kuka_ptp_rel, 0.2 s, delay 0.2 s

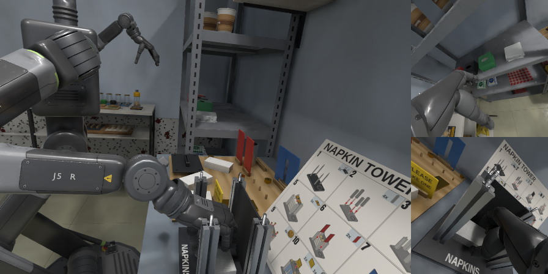R joints 121 136 -134 117 46 -34 20, 255 -559 49, 20 -8 -98, 92 -33 21, 37, tips 14 11 124, 15 83 126, 6 43 70, -10 41 61, -21 40 57. L joints -11 89 54 116 92 -95 25, 338 426 401, 0 0 -100, -100 0 0, 96, tips 15 12 123, 21 -106 124, 4 -106 125, -13 -107 122, -28 -104 102. Torso joints 337. Base. Camera 39 -859 399, 46 83 -30, 88 -46 9

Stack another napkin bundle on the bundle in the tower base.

R: PTP_REL {A1 0.49, A2 1.37, A3 -0.96, A4 -0.07, A5 -2.47, A6 3.24, A7 0.77}
R: GRIP(29.8)
R: SET_thumb({thumb_x 0.6, thumb_y -1.1, thumb_z 0.0})
R: SET_index({index_x 0.6, index_y -1.2, index_z 0.0})
R: SET_middle({middle_x 0.0, middle_y 0.2, middle_z 2.0})
R: SET_ring({ring_x 0.0, ring_y 0.1, ring_z 2.4})
R: SET_little({little_x 0.2, little_y -1.3, little_z 1.1})
L: PTP_REL {A1 0.04, A2 0.11, A3 0.04, A4 -0.09, A5 0.09, A6 -0.03, A7 0.00}
